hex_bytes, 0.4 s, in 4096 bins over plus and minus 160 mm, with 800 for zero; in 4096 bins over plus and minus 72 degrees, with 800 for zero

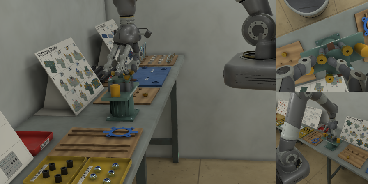R -51 352 1594, 0 100 0, -56 0 -83, 27, tips 0 -26 176, 30 123 159, 0 24 178, -30 120 161. Base. Camera 541, -2 27 96, 100 6 0

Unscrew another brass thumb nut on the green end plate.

7FC7F27F0801802D18D448008008008008067F3800800800800800800800800800
